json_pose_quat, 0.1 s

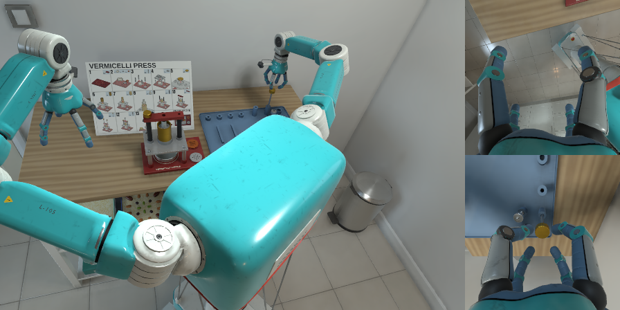R 408 -675 183, 0 0 -100, 23 -97 1, 42, tips 0 -27 124, 28 0 123, 0 28 123, -28 0 123. L 449 207 410, 0 0 -100, 0 -100 0, 126, tips 0 73 123, 73 0 123, 0 -73 123, -73 0 123. Base. Camera -186 401 973, 39 -56 -73, -73 -67 12
{"right": {"position": [0.408, -0.675, 0.183], "rotation": [0.003, 0.994, 0.114, 0.002], "gripper": 0.042, "thumb": [0.000, -0.027, 0.124], "index": [0.028, 0.000, 0.123], "middle": [0.000, 0.028, 0.123], "ring": [-0.028, 0.000, 0.123]}, "left": {"position": [0.449, 0.207, 0.410], "rotation": [0.000, 1.000, 0.000, -0.001], "gripper": 0.126, "thumb": [0.000, 0.073, 0.123], "index": [0.073, 0.000, 0.123], "middle": [0.000, -0.073, 0.123], "ring": [-0.073, 0.000, 0.123]}, "base": [0.000, 0.000, 0.000]}

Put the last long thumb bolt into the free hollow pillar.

{"right": {"position": [0.408, -0.674, 0.178], "index": [0.027, 0.000, 0.123], "ring": [-0.027, 0.000, 0.123]}, "left": {"position": [0.449, 0.207, 0.409]}}
